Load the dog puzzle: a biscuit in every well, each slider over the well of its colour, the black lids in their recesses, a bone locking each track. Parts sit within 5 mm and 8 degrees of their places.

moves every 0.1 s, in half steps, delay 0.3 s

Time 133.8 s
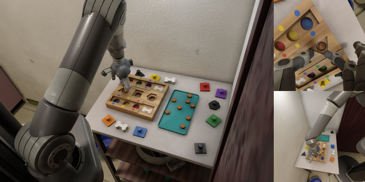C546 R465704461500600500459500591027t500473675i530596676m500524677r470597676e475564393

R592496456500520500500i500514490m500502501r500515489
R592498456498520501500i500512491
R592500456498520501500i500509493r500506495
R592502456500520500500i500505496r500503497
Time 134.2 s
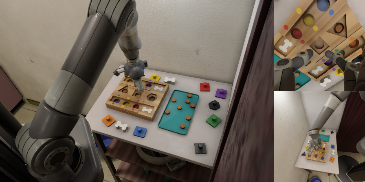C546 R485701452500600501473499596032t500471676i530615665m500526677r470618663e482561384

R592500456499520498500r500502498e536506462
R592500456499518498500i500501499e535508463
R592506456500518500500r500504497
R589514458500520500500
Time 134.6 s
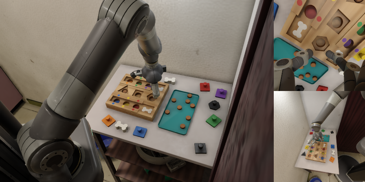C546 R505701443500600500489500599033t500471676i530624658m500527678r470622659e490561375

R579528461500518500500r500503497
R567540468500514500500i500502498r500501499
R541542482499508498500
R517532493
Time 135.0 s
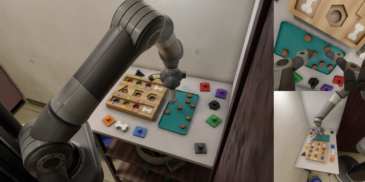C546 R527706432499600500504500600033t500471676i530623658m500527678r470625656e498566369

R502516499
hold
hold
hold
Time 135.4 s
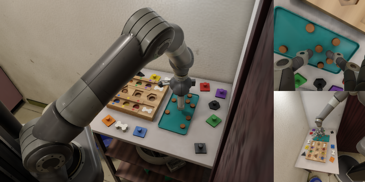C546 R531712431500600500507500600033t500471676i530623659m500527678r470625657e501571370

R500512500
R500522500
R502522499
R500514500
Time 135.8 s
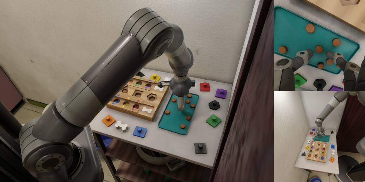C546 R531713431500600500506500600033t500471676i530623659m500527678r470625657e502572370

hold
R500502500
hold
hold
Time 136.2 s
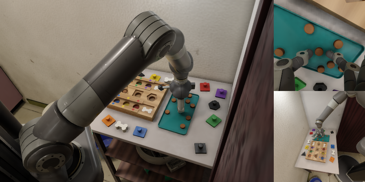C546 R531716431500600500507500600033t500471676i530623659m500527678r470625657e502574371

R500500500497502499500t500503500i500502498m500495500
R500502500494502501500t500510500
R499504503m500495500
R500504500t500504500m500495500
R500502496t500503500m500495500
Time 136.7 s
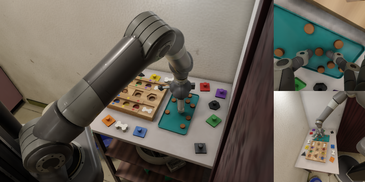C546 R531717431500600498507502600030t500472676i530623659m500526678r470625657e502575372

R500498496m500497499r500499501
R499486498t500504499i500500499m500494498r500496504
R496470502t500507497i500496503m500490496r500493506
R483446507500494500500t500508497i500493506r500493506
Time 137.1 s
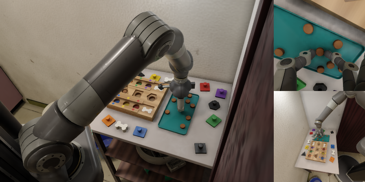C546 R531716431499600497507503600020t500478676i530622659m500522678r470625657e502575372

R465432515500486500500t500508497i500493505m500489496r500492506
R438444529500478500500i500495504r500492506
R415466540500472500500i500495503m500490497r500492506
R402484546500466500500i500494504r500492505
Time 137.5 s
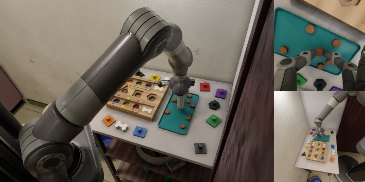C546 R528708432500600497504503600018t500479675i530614666m500521677r470619662e498567370

R401494545501466502500r500492505
R399500544501466502500i500495503r500492505
R403502544503466501500r500492505
R408506544503468501500e480506529
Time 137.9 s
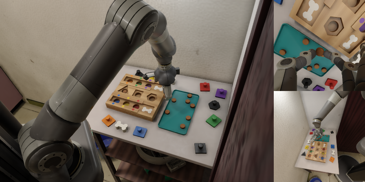C546 R506701442500600498478502597018t500479675i530607671m500521677r470608670e490561376

R416512539501472502500i500497501r500496502
R434520529501478502500
R452526521501484502500i500497502
R474526512501490502500i500495502r500498500
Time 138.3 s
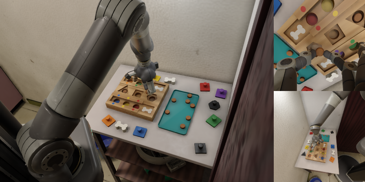C546 R486702451500600499454501589018t500479675i530603673m500521677r470600674e485562383

R491520505
Ri500498501r500497501
R500502500502500499500i500497501r500497501
hold
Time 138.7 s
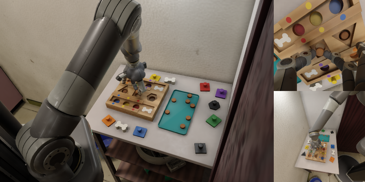C546 R479708455499600499447500585018t500479675i530597675m500521677r470597675e483566388

hold
R502500499t500506498m500492498
Rt500502499i500501500m500497499r500501500
Rt500499500i500502499m500501500
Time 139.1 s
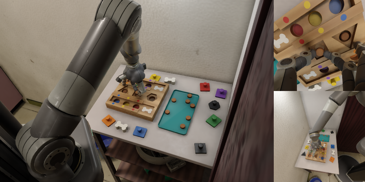C546 R479708455500600500447500585018t500479675i530595676m500521677r470595676e483566388

R500496500t500498500m500502500
R504484495500504500500t500496500m500503500
R510474490500510500500t500495500m500504500
R524474478500520500500t500494500i500513493m500504500r500514492
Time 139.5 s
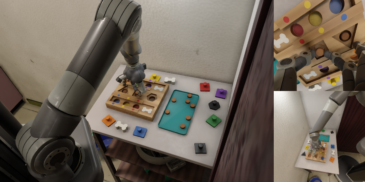C546 R479708455500600500447500585021t500478676i530596676m500522678r470596676e483566388

R537480468498528501500t500495500i500517490r500517491
R544486464498534501500i500516490r500517490
R546492463500536500500t500498500i500515490r500516489
R545496462500536500500i500511492r500512491
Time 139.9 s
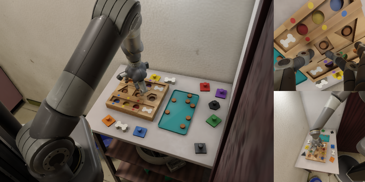C546 R485702449500600500463500593031t500472676i530608669m500527678r470609669e484561383

R545498462500536500500i500509493r500509492
R546500463500536500500i500506495r500505496
R545500462500536500500r500504497
R545500462500536500500r500503497
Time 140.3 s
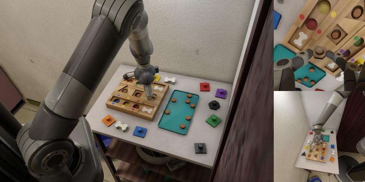C546 R494701442500600500487500599033t500471676i530620660m500527678r470622660e485558377

R546502463500536500500r500503497
R546506463500536500500
R546510463500534500500
R542526464500532500500
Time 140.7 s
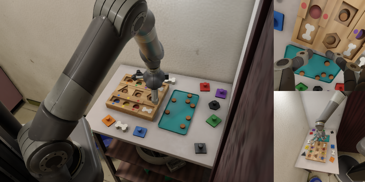C546 R505702433500600500516500599033t500471676i530625657m500527678r470623658e488556372

R536540469500528500500
R523542483499518498500
R509534495
R498518501500500500500
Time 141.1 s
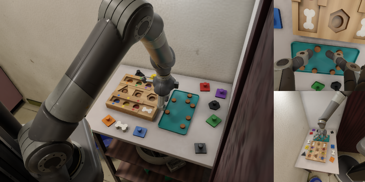C546 R515709425500600500542500591033t500471676i530625657m500527678r470624657e491559371

hold
hold
hold
R500512500
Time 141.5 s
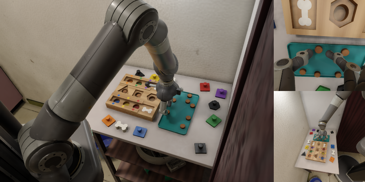C546 R515712425500600500543500590033t500471676i530625657m500527678r470624657e493562373

R502522499
R502522499
R500514500
R500506500
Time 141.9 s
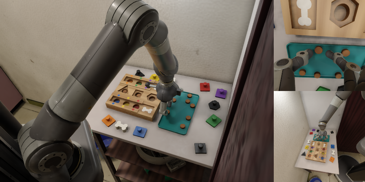C546 R515715425500600500543500590033t500471676i530625657m500527678r470624657e493564374

hold
hold
R500502500496500502500t500504500m500496500
R498504501493500504500m500497500
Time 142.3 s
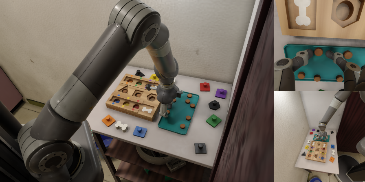C546 R515717425500600500543500590033t500471676i530625657m500527678r470624657e494565374

Ri500498502m500495499r500498502
Rt500506498i500493506m500491497r500493506
R499502498t500507498m500488497
R500496500i500492506r500492506
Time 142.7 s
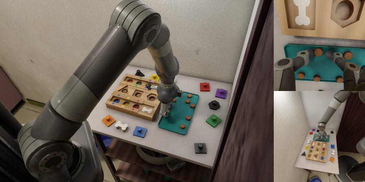C546 R515717425498600497543503590027t500474676i530624657m500524678r470624657e494566375

R500484500t500506498i500492506r500492506
R500472500i500492506m500492498r500492506
R496448505500498500500i500492505r500492505
R487432514500494500500t500506499i500492505r500492505e480460479
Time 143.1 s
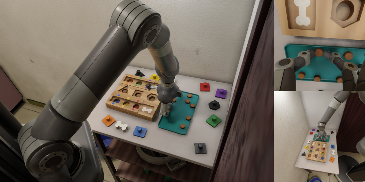C546 R515715425498600497543503590019t500477675i530615664m500519677r470615664e494565375

R465446537502486499500i500492505r500492505e477472496
R445470562502476499500i500492505r500492505e475490521
R439492572502474499500t500507498i500492504m500491497r500492505
R444506565502478499500
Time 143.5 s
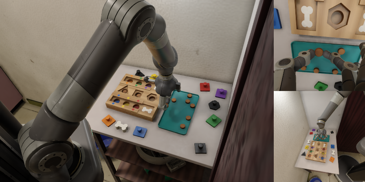C546 R510703431499600498535502594019t500477675i530605671m500519677r470605671e490558372

R457518546502482499500
R472524531503488501500i500496502r500499500
R485524518503494501500
R495518507
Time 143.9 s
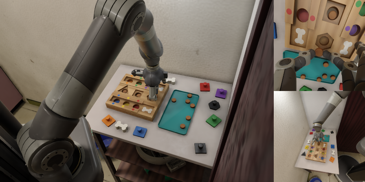C546 R499704443500600499520501598018t500477675i530598675m500519677r470599675e485561380

Rr500498500
R500502500
Rr500497501
hold
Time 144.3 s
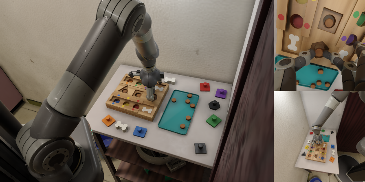C546 R497708446500600500518500598018t500477675i530595677m500519677r470596675e486563383

Rt500505499m500493498
Rt500502499m500498499r500501500
R500500500t500499500m500501500
Rt500498500m500502500
R500496500t500496500m500503500
R504486498t500495500m500504500
